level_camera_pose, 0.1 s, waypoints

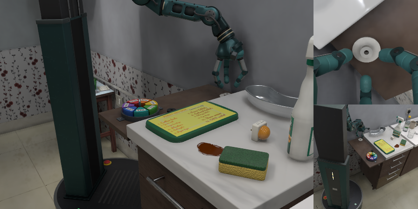R 246 371 1121, 0 100 0, -84 0 54, 44, tips 0 -30 153, 26 15 152, -26 15 152. Base. Camera 391, -1 37 93, 100 4 0
R562593530500600500416500554044t500500500i500500500m500500500 B500500500

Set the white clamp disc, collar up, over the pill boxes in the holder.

R562601530500600500416500554032t500508500i494497500m506497500
